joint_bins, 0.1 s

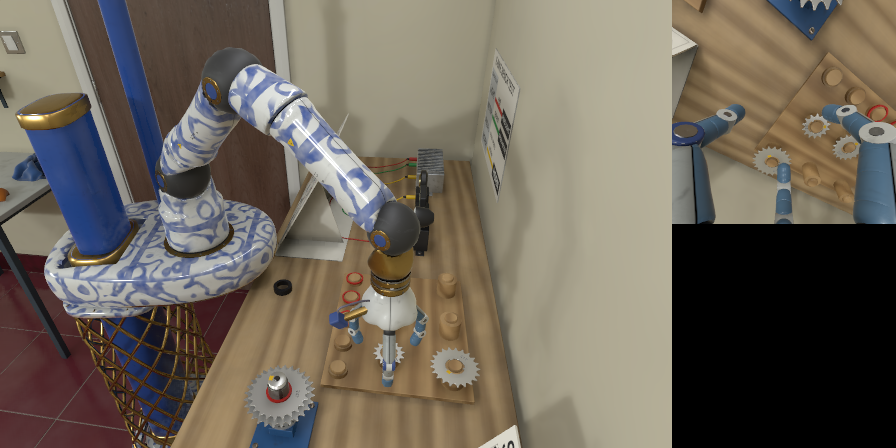R joints 44 41 7 86 -6 54 -121, 468 -334 961, 0 0 -100, 7 100 0, 96, tips 0 -57 146, 48 28 146, -49 28 146. Torso joints 585. Base. Camera 403 -838 1553, -2 84 -55, 100 0 -3

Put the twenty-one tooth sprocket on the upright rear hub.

123 138 130 114 125 132 125 174 128 128 128 128 128 128 128 128 128 128 128 128 128
